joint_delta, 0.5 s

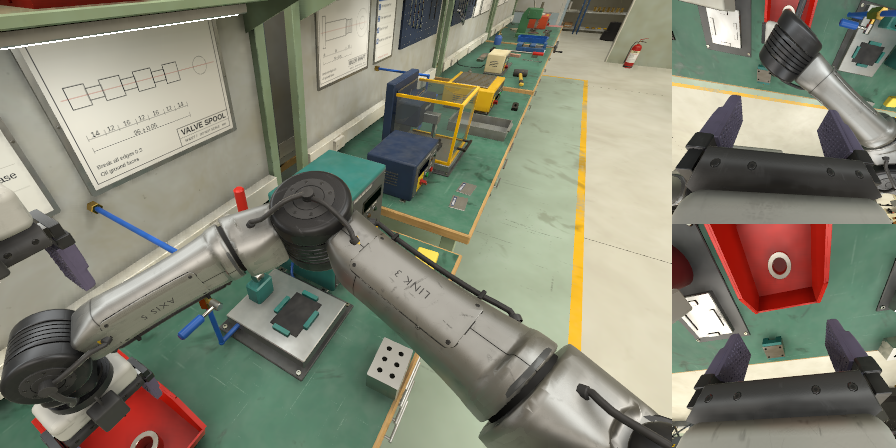R joints 98 21 -108 86 -81 76 -117, 570 -73 221, 0 0 -100, 0 -100 0, 94. L joints 122 0 -98 65 122 -97 65, 521 -73 504, 0 0 -100, 0 -100 0, 94. Torso joints 417. Base. Camera 205 -73 728, 41 -67 -62, -85 -52 0

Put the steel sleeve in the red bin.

done
